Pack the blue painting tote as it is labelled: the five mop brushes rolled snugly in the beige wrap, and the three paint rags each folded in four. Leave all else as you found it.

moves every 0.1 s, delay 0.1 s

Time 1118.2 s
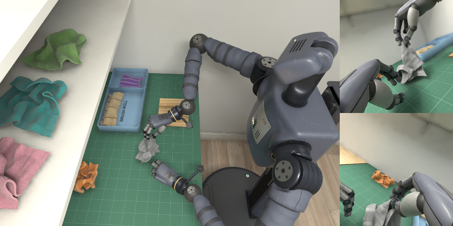C552 R473728400456585470415450483000t515543623i523555625m506554624r490543556l478542551e532667491 L484752374462575554571561464023t515472625i523434625m506434626r490459566l479461560e556717271

R495485497502503497500e493482491 L497490486497507497500e485468484
R495485497502503498500e495484492 L497489486497507496500e479460484
R495485496502503498500e495485492 L495489485496507496500m500499500e483463486
R494486496502504497500e495485491 L496490487496507496500e486467489
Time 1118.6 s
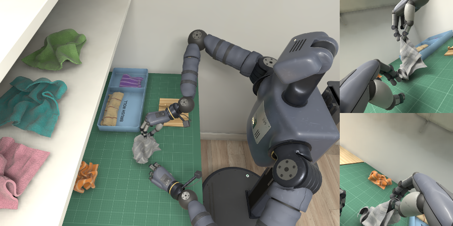C552 R471722399458587474412454486000t515543623i523555625m506554624r490543556l478542551e529660487 L483748368472580553569555454024t515473625i523433625m506434626r490459566l479461560e551705264

R494485496501504497500e495485491 L495489486497507496500e487466491
R495486496501503497500e496485491 L495489486497507496500e487464493
R494486497502503498500 L495489486496507496500t500501500
R494485497502504498500 L495489487496506497500
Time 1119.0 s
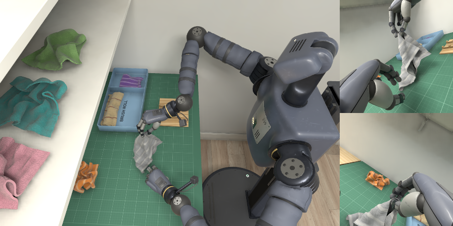C552 R469716397461589478410458490000t515543623i523555625m506554624r490543556l478542551e527654484 L481744362481584552567549444024t515473625i523433625m506433626r490459566l479461560e545690260

R495485497502504497500 L495490486497506497500
R495486496502503497500 L496490486497507496500
R495486496502503498500 L495490487496507496500
R496491498 L496493492
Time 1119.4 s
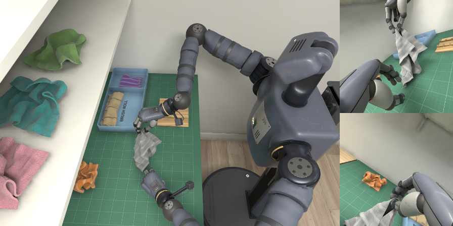C552 R466710396463591483408462494000t515543623i523555625m506554624r490543556l478542551e526648480 L480740356491587549563543436025t515474625i523433625m506433626r490459566l479461560e541676259

hold
R500500500
hold
hold
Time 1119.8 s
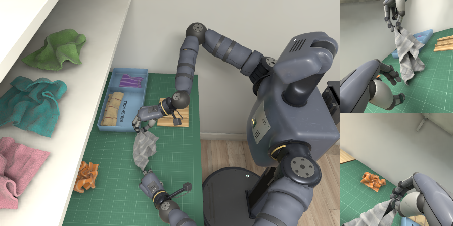C552 R466708395463592484408462494000t515543623i523555625m506554624r490543556l478542551e526646478 L479739355493588547563541434025t515474625i523433625m506433626r490459566l479461560e539670259

hold
hold
hold
hold
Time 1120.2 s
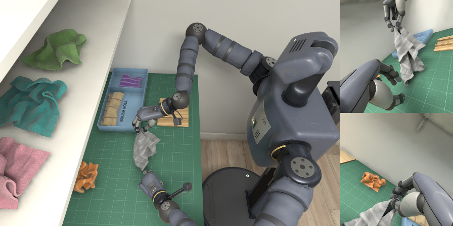C552 R466708395463592484408462494000t515543623i523555625m506554624r490543556l478542551e525646478 L479739355493588547563541434025t515474625i523433625m506433626r490459566l479461560e539670259

hold
hold
hold
hold
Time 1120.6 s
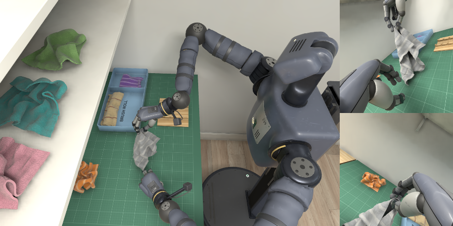C552 R466708395463592484408462494000t515543623i523555625m506554624r490543556l478542551e525646478 L479739355493588547563541434025t515474625i523433625m506433626r490459566l479461560e539670259

hold
hold
hold
R500498500500504499500e498495493 L500496501500496496500
R499497500501508499500e495493487 L499493502501492493500
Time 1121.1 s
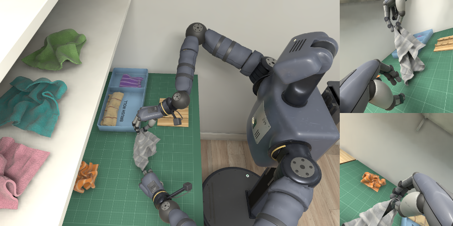C552 R466708395464592484407462495000t515543623i523555625m506554624r490543556l478542551e525646478 L479739355493588547563541434025t515474625i523433625m506433626r490459566l479461560e539670259

R499497499501510499500 L499492503502491492500
R499497499501510499500 L499493503502491492500
R499497499501510499500 L499494503501490492500
R499496499501510499500 L499493504501490492500
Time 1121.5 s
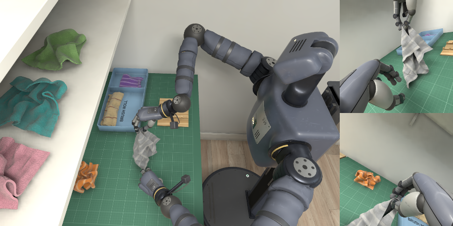C552 R465707395463593491407464508000t515543623i523555625m506554624r490543556l478542551e523644473 L479735356497587549576534445025t515474625i523433625m506433626r490459566l479461560e537665260

R499496499502509499500 L499492504501491492500
R499497500502509500500 L499492503501491492500t500499500
R499497499501510500500 L499493503501490492500
R499497499501510499500e495497483 L498494503501490492500
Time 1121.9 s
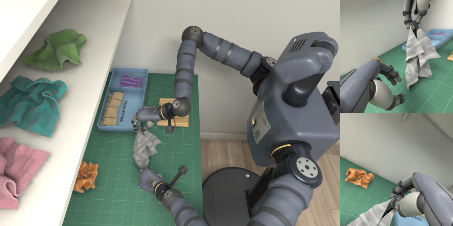C552 R465706395463593498409464521000t515543623i523555625m506554624r490543556l478542551e521643467 L478732358500587550587524457025t515473625i523433625m506433626r490459566l479461560e535659263

R499497499501510499500 L498493504501491492500
R498497500501509499500 L499493504501491492500
R498497500501509499500 L499493504501490493500
R498497500502510499500 L499494505502490493500m500501500
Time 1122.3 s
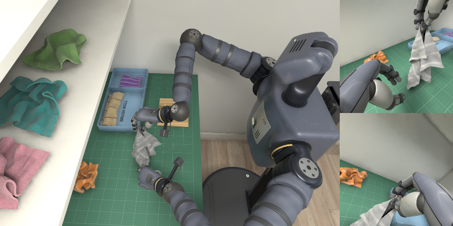C552 R464704395465594504412466533000t515543623i523555625m506554624r490543556l478542551e519642461 L478729359503585552595514471024t515473625i523433625m506433626r490459566l479461560e533653265

R499497499501509499500 L499494506506489496500
R499497499500508499500e498498488 L500494505509488499500
R498498499500508500500 L501494504511487501500
R498497499501508500500 L500493504511486502500i500501500
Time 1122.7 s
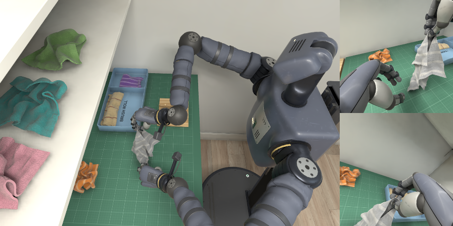C552 R463703395467594510417466544000t515543623i523555625m506554624r490543556l478542551e517642455 L477726362498580560599511489024t515473625i523433625m506434626r490459566l479461560e533657264

R499498500500508499500e498501493 L500494505511486503500e506528495
R499498500500508499500 L500495507512486503500
R498498500500508499500 L500495508512486502500
R498497500500508499500 L500495507512486502500
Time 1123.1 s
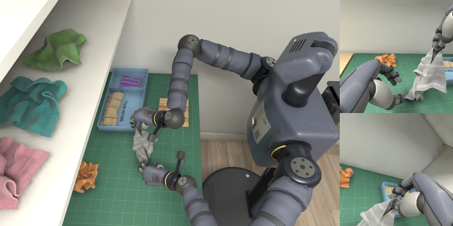C552 R463702395469594514423467554000t515543623i523555625m506554624r490543556l478542551e516643451 L477723365481568571598514512023t515473625i523434625m506434626r490459566l479461560e536670262

R499498499500508499500 L500495507511487502500
R499498500500508500500 L501496508511487502500t500499500
R498498500500508500500 L500496508512486503500
R498497500500508499500e499498488 L500495508512486503500e497530512
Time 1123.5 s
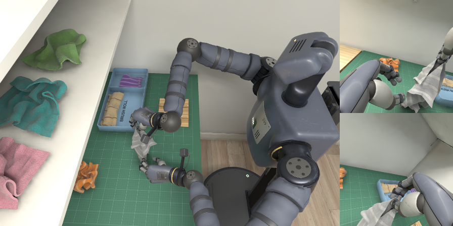C552 R462701395472595517429468563000t515543623i523555625m506554624r490543556l478542551e515643447 L476721368464555576593513534023t515473625i523434625m506434626r490459566l479461560e535680264

R498497500500508499500 L500495508511486502500e499535514
R498497499501508500500 L500496508511486502500e499536517
R498498500501508499500 L501496508512486502500e500536520
R498498500500507499500 L500496508512486502500e501535522
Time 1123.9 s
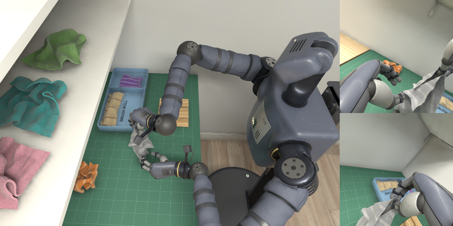C552 R461700395476595521437468571000t515543623i523555625m506554624r490543556l478542551e515643442 L475718371447540575583509555023t515472625i523434625m506434626r490459566l479461560e534694270

R499498500500507499500 L500496509511486502500e502536525
R499498500500507500500e501497489 L500496509510487502500e503534526
R499498500500505500500 L500497505507492502500e503521517
Le501507505
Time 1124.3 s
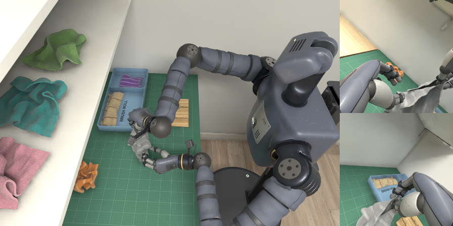C552 R461700395479595523445469577000t515543623i523555625m506554624r490543556l478542551e515643437 L475716374432527568571500570022t515472625i523434625m506434626r490459566l479461560e535709281

hold
hold
hold
hold
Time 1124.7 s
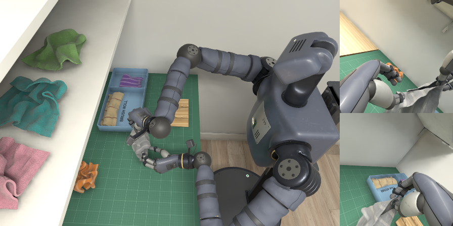C552 R461699395479595523445469578000t515543623i523555625m506554624r490543556l478542551e515643436 L475716374431526568570500571022t515472625i523434625m506434626r490459566l479461560e536711282

hold
hold
hold
hold
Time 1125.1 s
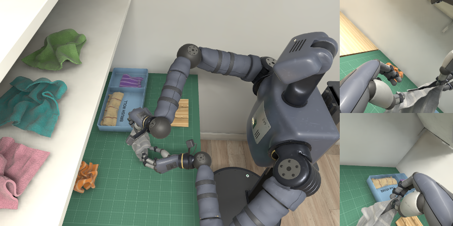C552 R461699395479595523445469578000t515543623i523555625m506554624r490543556l478542551e515643436 L475716374431526568570500571022t515472625i523434625m506434626r490459566l479461560e536711282

hold
hold
hold
hold
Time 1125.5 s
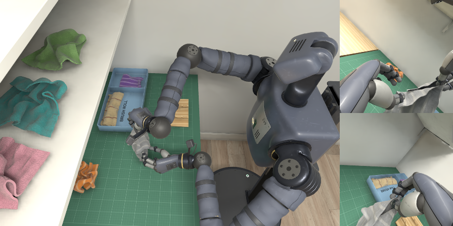C552 R461699395479595523445469578000t515543623i523555625m506554624r490543556l478542551e515643437 L475716374431526568570500571022t515472625i523434625m506434626r490459566l479461560e536711282

hold
hold
hold
L496499504i500501500m500501500
L492499507t500499500e499507509
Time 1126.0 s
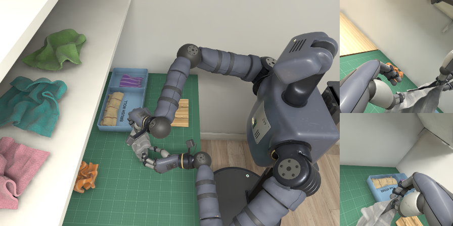C552 R461700395479595523445469578000t515543623i523555625m506554624r490543556l478542551e515643437 L475716374431526568570500571022t515472625i523434625m506434626r490459566l479461560e536711282

L491499509e500510511
L491500509e500509511
L490499508e499507511
L491500508e499507511
